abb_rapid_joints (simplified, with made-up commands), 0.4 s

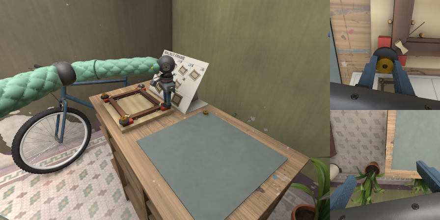R joints 125 61 -92 99 -67 115 -137, 678 -419 482, 0 0 -100, 0 100 0, 110. L joints 85 36 -83 87 -95 93 -156, 884 167 73, 0 0 -100, 44 90 0, 29. Torso joints 614. Base. Camera 284 -330 519, 64 55 -54, 64 -77 -3
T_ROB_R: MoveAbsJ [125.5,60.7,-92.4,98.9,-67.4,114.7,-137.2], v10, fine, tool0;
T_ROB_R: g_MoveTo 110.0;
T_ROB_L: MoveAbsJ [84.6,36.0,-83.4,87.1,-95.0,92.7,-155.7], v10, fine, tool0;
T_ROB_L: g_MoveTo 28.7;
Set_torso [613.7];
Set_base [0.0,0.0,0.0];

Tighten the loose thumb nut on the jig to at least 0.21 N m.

T_ROB_L: MoveAbsJ [84.7,36.0,-83.4,87.1,-94.9,92.8,-143.0], v10, fine, tool0;
T_ROB_L: g_MoveTo 43.7;
Set_torso [612.7];
Set_base [0.0,-0.1,0.0];
